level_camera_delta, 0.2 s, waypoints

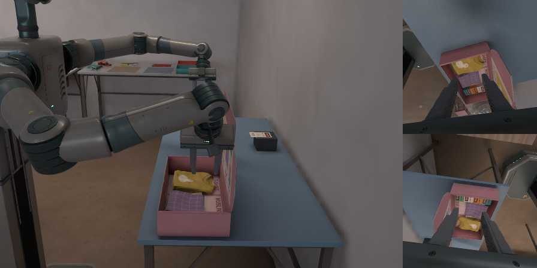R 21 426 885, -1 86 51, -100 -1 0, 49. L 11 435 1604, -2 85 -52, 99 -4 -10, 52. Base. Camera 752, 1 34 94, 100 -3 0

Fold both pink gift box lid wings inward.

R559492519502500499500 L552487515499496501500 B500500500
